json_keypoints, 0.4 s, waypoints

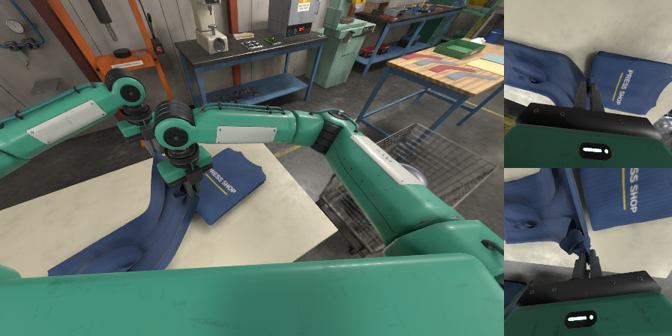R 379 148 1066, -8 9 -99, 63 -77 -12, 8. L 540 303 1061, -8 8 -99, 63 -77 -11, 7. Base. Head -3 52. Camera 131 -1 1471, 62 -3 -79, -5 -100 0
{"right": {"points": [389.5, 137.3, 1185.0, 370.7, 158.9, 1067.6, 388.0, 137.6, 1064.2]}, "left": {"points": [549.9, 294.1, 1180.0, 548.6, 293.0, 1059.3, 531.4, 313.9, 1062.3]}, "base": [0.0, 0.0, 0.000], "head": [-0.050, 0.900]}

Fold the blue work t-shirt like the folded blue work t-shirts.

{"right": {"points": [417.1, 105.8, 1226.4, 396.5, 128.8, 1109.7, 414.2, 109.2, 1105.8]}, "left": {"points": [578.9, 262.8, 1221.0, 574.9, 265.4, 1100.4, 557.9, 284.0, 1104.1]}, "base": [-0.1, 0.1, 0.000], "head": [-0.052, 0.899]}
